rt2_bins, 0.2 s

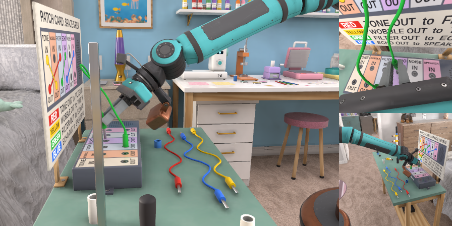R 928 229 109, 67 37 -64, 48 -88 0, 13. Camera 725 934 300, 6 -97 -24, -100 -6 1

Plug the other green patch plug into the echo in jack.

0 128 128 124 128 128 128 255
